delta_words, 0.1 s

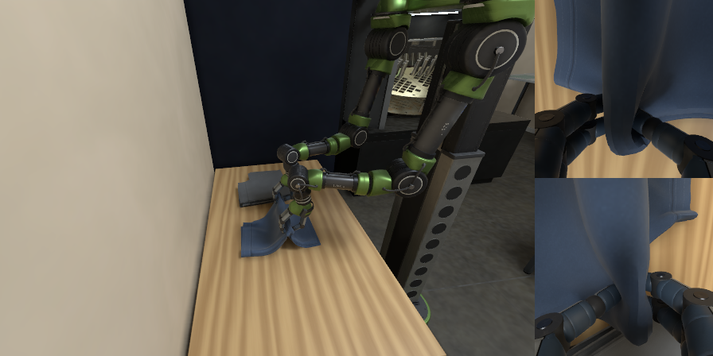R 27 665 912, -46 89 -5, -88 -46 -9, 6, tips 0 -10 142, 12 13 146, -12 13 145. L 49 666 717, -46 89 -5, 88 46 9, 6, tips 0 10 142, 12 -13 146, -12 -13 145. Base. Camera 761, -2 51 86, 100 4 0

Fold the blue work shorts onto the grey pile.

R left 9 up 27 tipnear 1 tipleft 7 close 6t500515493i500485494m500486494 L left 9 up 27 near 1 tipnear 1 tipleft 8 close 6t500486493i500515494m500513495 B500500500
